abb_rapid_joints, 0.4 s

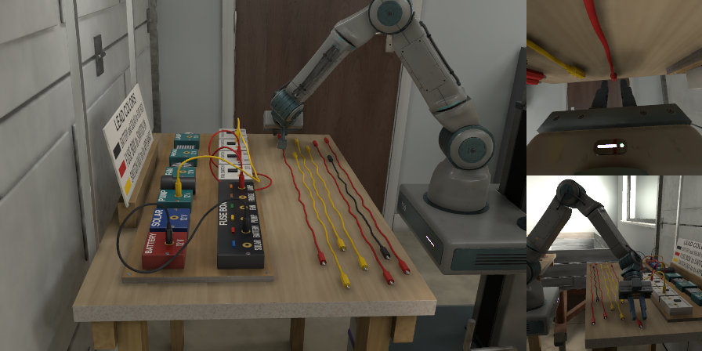R joints 9 30 -12 113 -74 48 -48, 491 -329 808, -3 -82 -57, 100 -3 0, 22. Torso joints 330. Base. Camera 672 1223 1266, -8 -93 -36, -100 7 3
MoveAbsJ [8.8,30.0,-12.1,113.4,-74.5,48.1,-48.1], vmax, fine, tool0;
g_MoveTo 22.1;
Set_torso [329.7];
Set_base [0.0,0.0,0.0];

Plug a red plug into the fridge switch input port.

MoveAbsJ [9.0,31.9,-12.5,113.3,-75.9,47.0,-46.0], vmax, fine, tool0;
